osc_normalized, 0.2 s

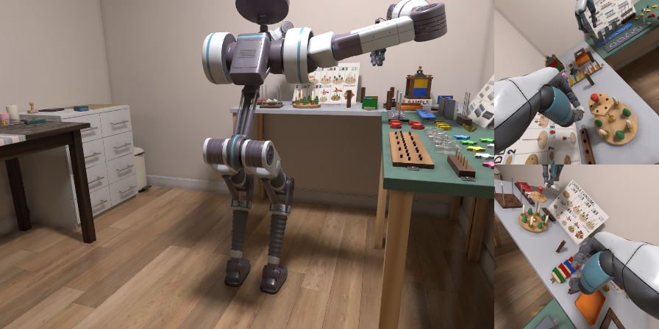R 552 -519 1058, 0 0 -100, 91 42 0, 24, tips 21 36 153, 34 80 154, 9 80 154. L 766 -96 1055, 2 -6 -100, -3 100 -6, 0, tips 21 -44 153, 24 -72 154, 9 -55 79. Base. Camera -1491 -496 1032, 91 32 -26, 33 -94 -2

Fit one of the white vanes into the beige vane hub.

[0.000, 0.000, 0.000, 0.000, 0.000, 0.000, 0.58, 0.000, 0.000, 0.000, 0.000, 0.000, 0.000, 0.000, 0.000, 0.000, -0.040, -0.085, 0.032, -0.016, -0.016, -0.015, 0.99, 0.000, 0.000, 0.000, 0.000, 0.000, 0.000, 0.000, 0.000, 0.000, 0.000, 0.000, 0.000]
